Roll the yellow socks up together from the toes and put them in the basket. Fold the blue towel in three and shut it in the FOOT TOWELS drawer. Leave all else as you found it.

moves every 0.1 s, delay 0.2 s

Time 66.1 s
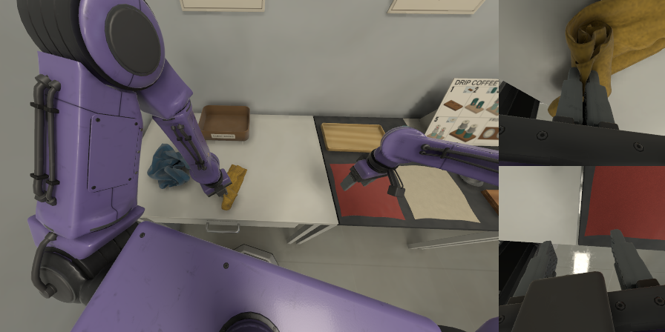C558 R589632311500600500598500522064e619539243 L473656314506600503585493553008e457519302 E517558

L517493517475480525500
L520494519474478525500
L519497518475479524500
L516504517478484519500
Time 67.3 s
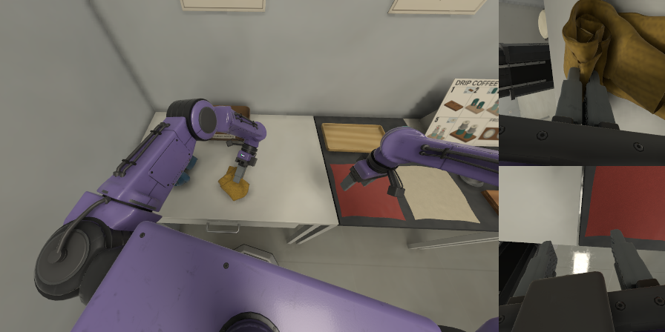C558 R590632310500600500598500522064e619539242 L486661328464558427526582552021e467571322 E517558

L506490514501500499500
L508487518504500498500
L508483518509500496500
L505478510517499492500
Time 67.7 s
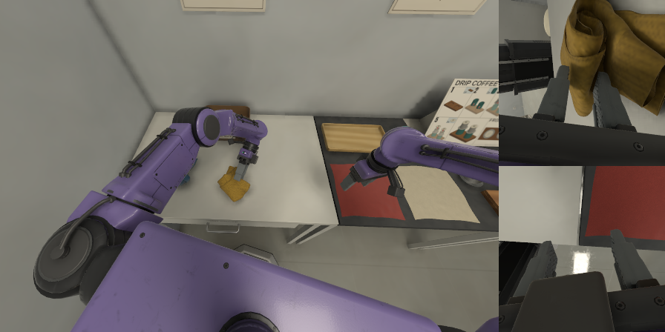C558 R590632310500600500598500522064e619539242 L488659332464557426524583551030e469574322 E517558

L500474502524500489515
L494475495530500486500
L490479491534501484531
L486485488537500482500
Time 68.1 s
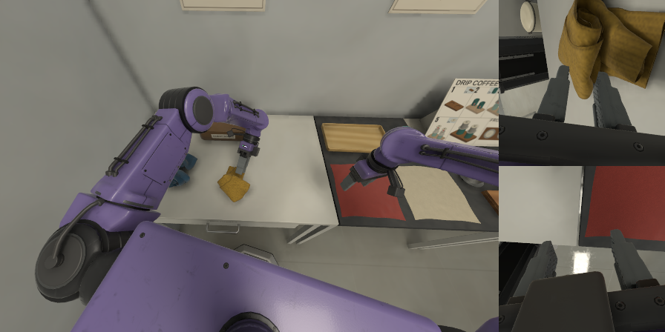C558 R590632310500600499598500522064e619539242 L490651335472576441532565568045e463549320 E517558

L484489485538500482518
L484491483538500482500
L484490482537501482500
L487491486528500486500
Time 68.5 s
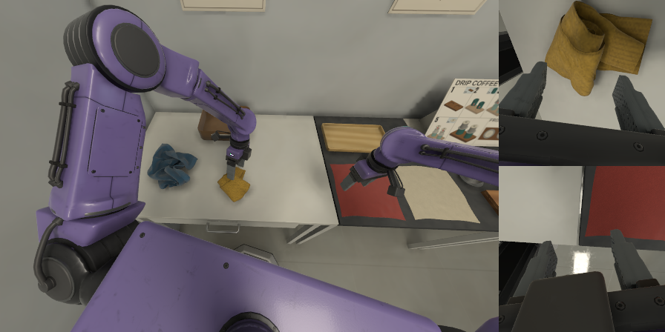C558 R590632310500600499598500522064e619539242 L484646331492598484542518589081e453520304 E517558

L493494492515500492500
L498499498
hold
hold
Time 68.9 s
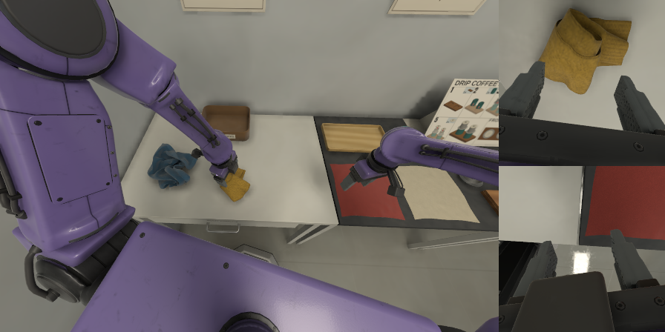C558 R590632311500600500598500522064e619539243 L480643327507599515543483589081e456511293 E517558

L500503498500502500490
L500516490504511497500
L499531483508521495490
L499540482508524494500
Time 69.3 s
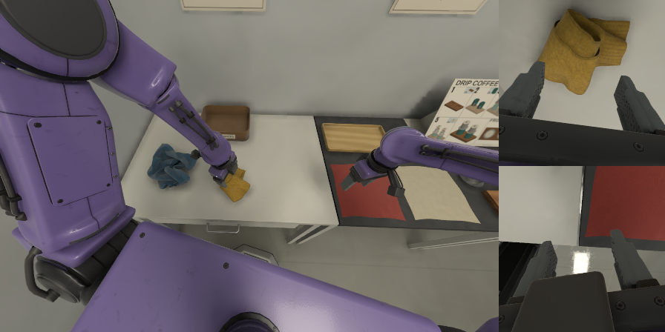C558 R590632310500600500598500522064e619539242 L480643326507598516543483588076e457511292 E517558

L501540486506520495500e544534517
L502537493504512497500e528535523
L502533498502505498483e514533524
L502523502503500497500e507525519
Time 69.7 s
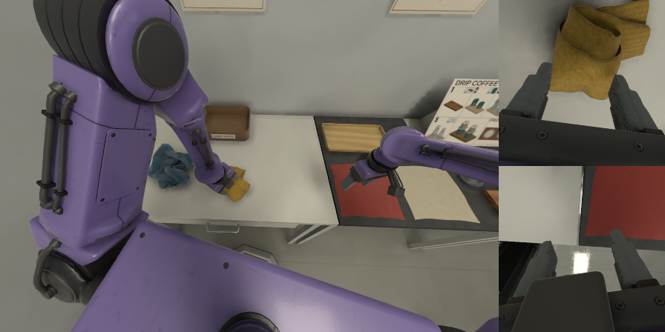C558 R590632310500600500598500522064e619539242 L480656321519596521563472572066e471520296 E517558

L503513503505499495490e504518512
L504505504507500493490e500512510
L504503504508500493490e495511511
L504503505508500493490e490512514
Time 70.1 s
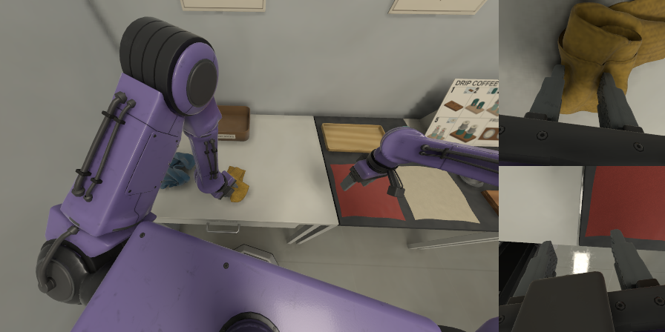C558 R590632310500600500598500522064e619539242 L481666321524594524565466568040e476530303 E517558

L504504505508500493490e488512516
L503502504506500494490
L501500502502500498490
L495494496495500504490
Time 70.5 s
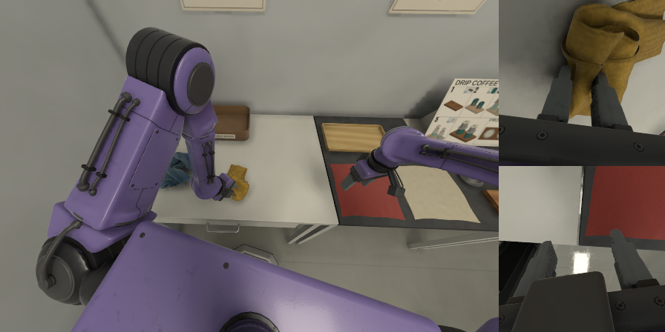C558 R590632310500600500598500522064e619539242 L483666323533588534561452564020e472535309 E517558

L488486489488500511492
L479478481481500517493
L475472476476500522494
L478472479473499525495
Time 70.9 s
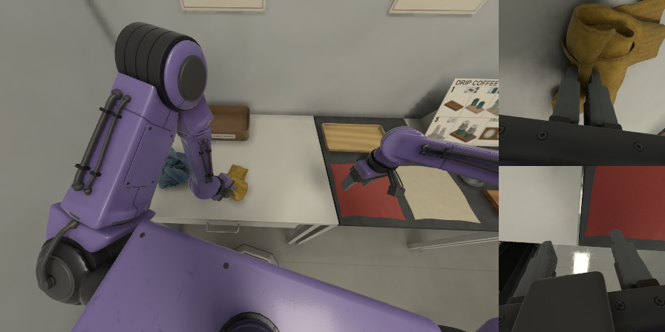C558 R590632310500600500598500522064e619539242 L480663320526592527564462567011e468526304 E517558

L486475488472499527495
L500482503471500528495e496506509
L512488515470500529500e515527523
L520492521469500529500e529546531
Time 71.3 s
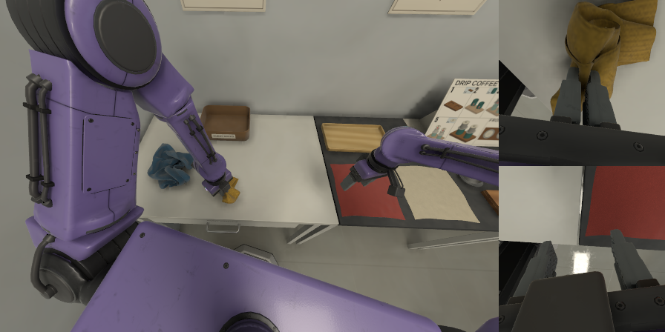C558 R590632311500600500598500522064e620539242 L473654315495600495568507573010e461519301 E517558

L522495522470500527500e534558531
L519502519475500522500
L515510515481500517500
L512517512486500514500
